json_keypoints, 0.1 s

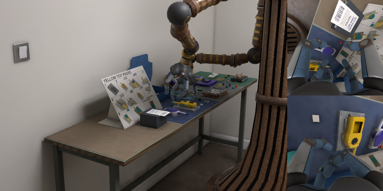R 462 78 30, -6 32 -94, 67 72 21, 84, tips 0 -24 163, -27 0 109, 0 79 179, 16 0 140. L 391 353 168, 33 12 -94, 22 96 20, 80, tips 0 50 179, 50 0 179, 0 -50 179, -50 0 179. Base. Camera -689 2228 783, 54 -79 -28, -83 -56 -1
{"right": {"points": [468.9, 38.8, 143.5, 427.3, 40.4, 19.5, 496.9, 114.8, 40.9], "thumb": [0.0, -24.5, 162.6], "index": [-26.5, 0.2, 109.4], "middle": [-0.2, 79.2, 178.7], "ring": [16.0, 0.0, 139.7]}, "left": {"points": [351.3, 339.1, 280.0, 401.7, 401.0, 177.5, 379.9, 305.7, 157.7], "thumb": [0.0, 49.7, 178.9], "index": [49.6, 0.4, 178.9], "middle": [-0.1, -49.7, 179.0], "ring": [-49.7, -0.2, 178.9]}, "base": [0.0, 0.0, 0.000]}

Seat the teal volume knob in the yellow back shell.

{"right": {"points": [469.7, 41.7, 141.4, 426.7, 40.7, 17.8, 496.0, 116.2, 37.1], "thumb": [0.0, -24.6, 163.0], "index": [-25.4, 0.2, 113.0], "middle": [-0.2, 79.6, 178.7], "ring": [24.6, 0.0, 124.7]}, "left": {"points": [351.4, 339.1, 279.9, 401.7, 400.9, 177.4, 380.0, 305.9, 157.6], "thumb": [0.0, 49.0, 178.8], "index": [49.3, 0.5, 178.8], "middle": [-0.1, -49.4, 178.9], "ring": [-49.8, -0.1, 178.8]}, "base": [0.0, 0.1, 0.000]}
